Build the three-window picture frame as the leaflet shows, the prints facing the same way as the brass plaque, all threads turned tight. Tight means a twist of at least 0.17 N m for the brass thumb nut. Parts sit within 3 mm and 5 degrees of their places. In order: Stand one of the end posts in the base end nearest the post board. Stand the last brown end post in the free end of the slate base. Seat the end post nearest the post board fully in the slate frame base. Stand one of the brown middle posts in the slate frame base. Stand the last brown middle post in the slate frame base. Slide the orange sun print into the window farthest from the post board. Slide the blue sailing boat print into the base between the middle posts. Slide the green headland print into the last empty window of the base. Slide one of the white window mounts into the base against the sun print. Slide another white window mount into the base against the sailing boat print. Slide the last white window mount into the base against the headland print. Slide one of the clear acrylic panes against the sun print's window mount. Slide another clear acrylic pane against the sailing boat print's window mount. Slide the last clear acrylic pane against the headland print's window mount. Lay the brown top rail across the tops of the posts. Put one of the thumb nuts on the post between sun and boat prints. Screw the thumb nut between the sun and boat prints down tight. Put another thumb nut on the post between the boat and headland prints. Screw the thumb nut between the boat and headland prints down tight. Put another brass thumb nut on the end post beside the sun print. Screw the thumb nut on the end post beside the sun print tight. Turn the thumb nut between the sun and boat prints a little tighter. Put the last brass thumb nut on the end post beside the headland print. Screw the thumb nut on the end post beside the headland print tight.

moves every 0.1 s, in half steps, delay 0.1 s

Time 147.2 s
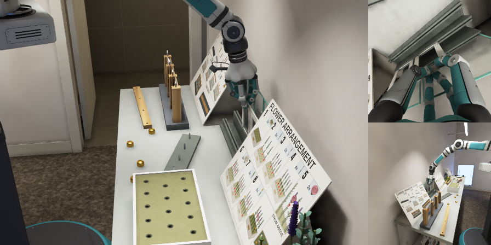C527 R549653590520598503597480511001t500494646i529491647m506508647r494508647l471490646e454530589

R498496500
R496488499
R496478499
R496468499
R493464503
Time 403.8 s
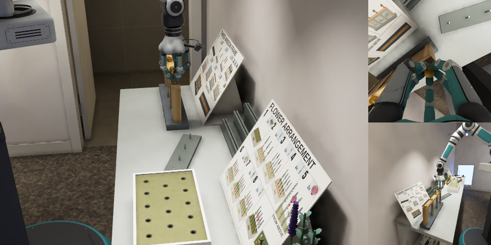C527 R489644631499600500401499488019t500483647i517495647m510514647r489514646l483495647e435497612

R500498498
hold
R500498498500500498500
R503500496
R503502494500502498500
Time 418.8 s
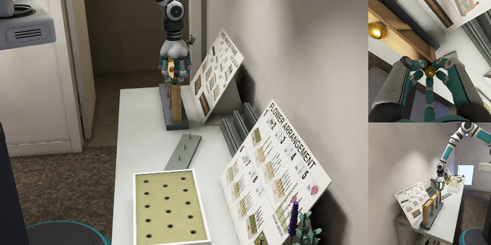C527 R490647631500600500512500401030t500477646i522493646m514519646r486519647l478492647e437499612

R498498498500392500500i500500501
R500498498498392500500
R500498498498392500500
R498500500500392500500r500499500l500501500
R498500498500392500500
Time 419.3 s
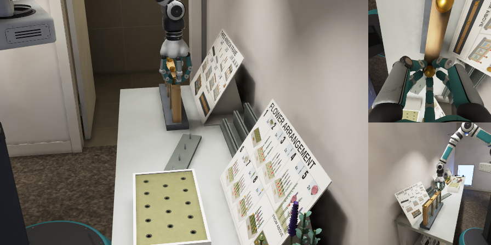C527 R490647631500600500590500457030t500477646i522493647m514519646r486519647l478493647e437499612

R498498498500392500500
R498498498500392500500
R498498498500392500500
R498498498500392500500
R498498498500392500500
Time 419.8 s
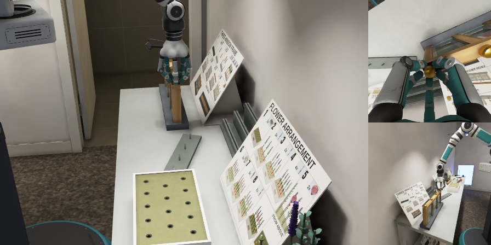C527 R490647631500600500580500561030t500477646i522493647m514519646r486518647l478493647e437499612

R498498498500392500500
R498498500500392500500
R500498500498392498500
R500498498498392498500
R498498498500392500500
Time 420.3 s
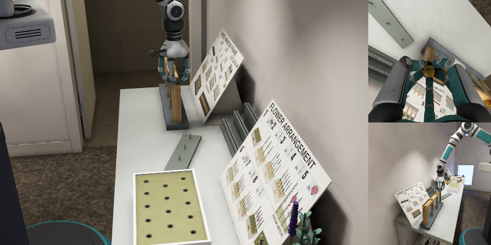C527 R490647631501600500502500600030t500477646i522493647m514519646r486518647l478493647e437499612

R498498498500392500500
R498498498500392500500
R498498498500392500500
R498498500500392500500
R498498500498392500500
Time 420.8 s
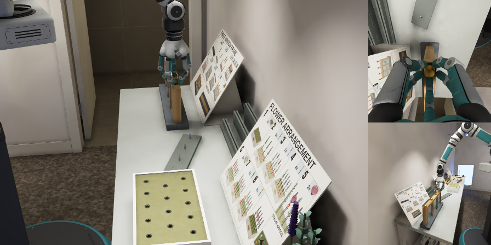C527 R490647631500600500417500556030t500477646i522493647m514519646r486518647l478493647e437499612

R498498498498392498500
R498500498500408498500
R498498498500436500500
R498498498500464500500
hold
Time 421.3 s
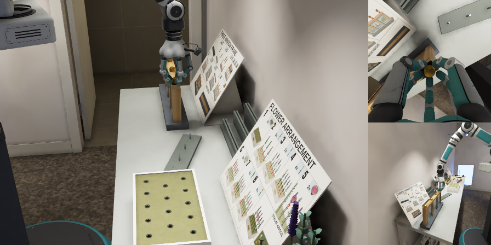C527 R490647631501600500401501489030t500477646i522493647m514519646r486518647l478493647e437499612

hold
Ri499500499r501500500
R500498498500502500500t500503500i495502499m498498500r503497500l504501500
R500498498500506500500t500504500i495502500m498497500r503496500l505501500
R498498498500518500500t500504500m498497500r503496500l505501500
R498498500500530500500t500504500i499500500m498496500r503495500l505501500
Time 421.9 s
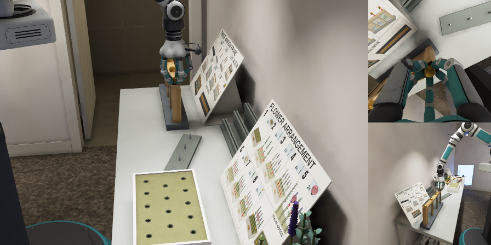C527 R490647631501600500400501491024t500480646i519494647m512517646r489516647l481494647e437499612

R498498500500552500500t500502500i500500499m498497500r500499499l501500499
R498500498500572500500t500501500i498501499m499500500r501498499l502500499
R498500498502588500500t500504498i491504496m496496497r504493496l507502497
R498498498502598500500t500509495i486505493m493491493r508488493l513504493
R498498498500604500500t500511494i483506491m491488492r510485491l516505491
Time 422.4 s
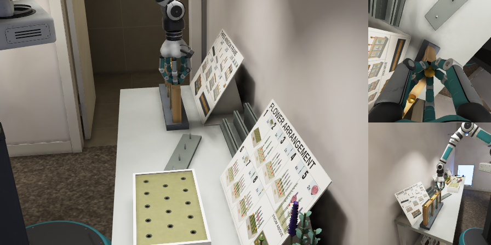C527 R490647631501600500413500550020t500481647i518494647m511515646r490515647l483494647e437499612

R498498498500606500500i484506491
R498498498500608500500r509486491
R498498498500608500500
R498498500500608500500
R498498498502608500500
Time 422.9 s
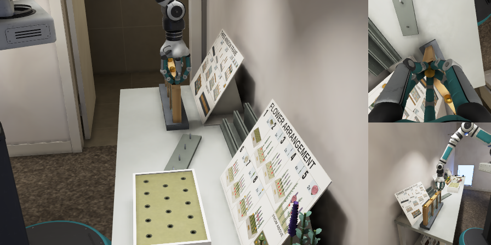C527 R490647631500600499494501600019t500482646i517494647m510514646r491514647l483495646e437499613

R498496498502608500500
R498496498500608500500
R498498500500608500500
R498498500500608500500
R498496500502610500500
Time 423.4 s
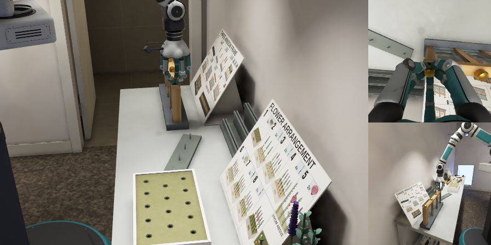C527 R490647630500600500581500559019t500482646i517494646m510514646r491514647l483495646e437499613

R498496500502610500500m493489493r508485491
R498496500500608500500
R498496500500608500500
R498496500500608500500
R498496500500608500500
